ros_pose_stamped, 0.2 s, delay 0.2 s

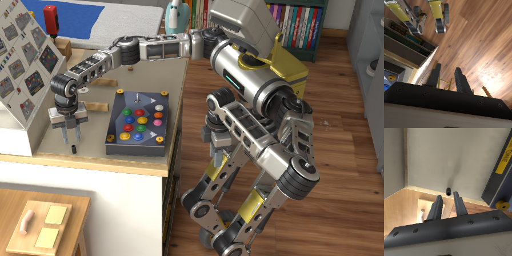R 591 -186 930, 0 0 -100, -99 14 0, 27. L 279 179 1017, 0 0 -100, 29 96 0, 34. Base. Camera 919 1088 2071, -40 -65 -65, -87 49 4
right_pose: {position: {x: 0.5914, y: -0.1861, z: 0.9297}, orientation: {x: -0.656, y: 0.755, z: 0.000, w: 0.001}}
right_gripper: {position: 0.0270}
left_pose: {position: {x: 0.2787, y: 0.1790, z: 1.0165}, orientation: {x: 0.145, y: 0.989, z: -0.001, w: 0.000}}
left_gripper: {position: 0.0342}
base: {forward: 0.0000, left: 0.0000, turn_left: 0.000}

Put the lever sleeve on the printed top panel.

right_pose: {position: {x: 0.5906, y: -0.1844, z: 0.9078}, orientation: {x: -0.656, y: 0.755, z: 0.000, w: 0.001}}
